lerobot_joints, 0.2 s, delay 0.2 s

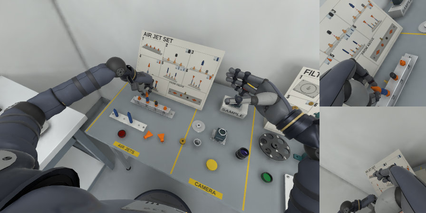R joints 4 18 4 140 -116 61 -109, 430 -87 1225, 8 100 -3, 100 -8 -6, 96, tips 15 -12 123, 21 106 124, 4 106 125, -13 107 122, -28 104 102. L joints 41 48 -48 98 62 -58 -3, 560 209 959, 0 0 -100, -77 64 0, 3, tips 15 -33 124, 16 -56 125, 7 -45 63, -10 -43 56, -22 -42 51. Torso joints 800. Base. Head 16 54. Camera 121 20 1502, 56 16 -81, 27 -96 0
{"right_j1.pos": 3.8, "right_j2.pos": 17.6, "right_j3.pos": 4.0, "right_j4.pos": 140.2, "right_j5.pos": -115.9, "right_j6.pos": 60.9, "right_j7.pos": -109.4, "right_grip.pos": 100, "right_thumb_x.pos": 14.9, "right_thumb_y.pos": -12.0, "right_thumb_z.pos": 123.1, "right_index_x.pos": 21.1, "right_index_y.pos": 105.6, "right_index_z.pos": 124.2, "right_middle_x.pos": 3.9, "right_middle_y.pos": 106.3, "right_middle_z.pos": 125.3, "right_ring_x.pos": -12.5, "right_ring_y.pos": 106.7, "right_ring_z.pos": 121.6, "right_little_x.pos": -28.1, "right_little_y.pos": 104.4, "right_little_z.pos": 102.2, "left_j1.pos": 40.8, "left_j2.pos": 48.1, "left_j3.pos": -47.9, "left_j4.pos": 98.3, "left_j5.pos": 62.3, "left_j6.pos": -58.4, "left_j7.pos": -3.4, "left_grip.pos": 3, "left_thumb_x.pos": 14.8, "left_thumb_y.pos": -33.0, "left_thumb_z.pos": 124.2, "left_index_x.pos": 16.0, "left_index_y.pos": -55.9, "left_index_z.pos": 125.4, "left_middle_x.pos": 6.5, "left_middle_y.pos": -45.2, "left_middle_z.pos": 62.6, "left_ring_x.pos": -10.0, "left_ring_y.pos": -43.1, "left_ring_z.pos": 55.9, "left_little_x.pos": -22.0, "left_little_y.pos": -42.0, "left_little_z.pos": 50.8, "t1.pos": 800.5, "forward.pos": 0.0, "left.pos": 0.0, "turn_left.pos": 0.0, "pan.pos": 15.8, "tilt.pos": 54.1}

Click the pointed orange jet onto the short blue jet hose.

{"right_j1.pos": 3.8, "right_j2.pos": 17.6, "right_j3.pos": 4.0, "right_j4.pos": 140.3, "right_j5.pos": -116.0, "right_j6.pos": 60.9, "right_j7.pos": -109.4, "right_grip.pos": 100, "right_thumb_x.pos": 14.9, "right_thumb_y.pos": -12.0, "right_thumb_z.pos": 123.1, "right_index_x.pos": 21.1, "right_index_y.pos": 105.6, "right_index_z.pos": 124.2, "right_middle_x.pos": 3.9, "right_middle_y.pos": 106.3, "right_middle_z.pos": 125.3, "right_ring_x.pos": -12.6, "right_ring_y.pos": 106.7, "right_ring_z.pos": 121.6, "right_little_x.pos": -28.2, "right_little_y.pos": 104.3, "right_little_z.pos": 102.2, "left_j1.pos": 40.2, "left_j2.pos": 48.0, "left_j3.pos": -47.8, "left_j4.pos": 98.1, "left_j5.pos": 62.3, "left_j6.pos": -57.5, "left_j7.pos": -3.6, "left_grip.pos": 0, "left_thumb_x.pos": 18.8, "left_thumb_y.pos": -60.2, "left_thumb_z.pos": 113.1, "left_index_x.pos": 21.0, "left_index_y.pos": -29.8, "left_index_z.pos": 113.3, "left_middle_x.pos": 6.5, "left_middle_y.pos": -45.2, "left_middle_z.pos": 63.6, "left_ring_x.pos": -10.3, "left_ring_y.pos": -42.5, "left_ring_z.pos": 56.1, "left_little_x.pos": -21.6, "left_little_y.pos": -42.0, "left_little_z.pos": 50.7, "t1.pos": 800.5, "forward.pos": 0.1, "left.pos": 0.0, "turn_left.pos": 0.0, "pan.pos": 15.8, "tilt.pos": 54.1}
